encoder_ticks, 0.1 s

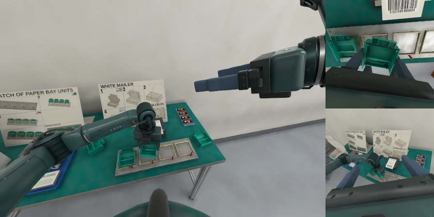R joints 71 55 -18 142 -92 81 40, 349 -125 456, 64 65 -42, 70 -71 -5, 110. L joints 64 22 -73 99 -113 101 65, 429 53 92, 0 1 -100, -12 -99 -1, 75. Torso joints 403. Base. Camera 117 -3 546, 81 -2 -59, -3 -100 0
2857,2671,1845,3665,1003,2970,2503,110,2778,2294,1222,3175,761,3197,2785,75,403,0,0,2048

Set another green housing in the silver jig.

2856,2671,1846,3665,1004,2969,2503,110,2787,2193,1218,3081,736,3195,2886,60,403,0,0,2048
